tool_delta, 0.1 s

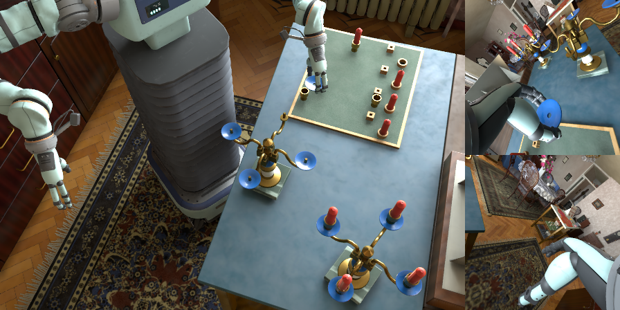R -444 921 455, 0 100 -1, 16 -1 -99, 81, tips 12 -8 104, 17 86 105, 4 87 105. L 179 1061 849, 0 100 -3, -32 3 95, 52, tips 13 -7 104, 20 -72 105, 5 -71 105. Base. Camera 1258, -5 87 50, 100 6 0

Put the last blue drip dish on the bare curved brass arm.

R500500500500500500500t500500500i500501500m500500500 L540473480501501501485t500496500i500502500m500502500 B500500500
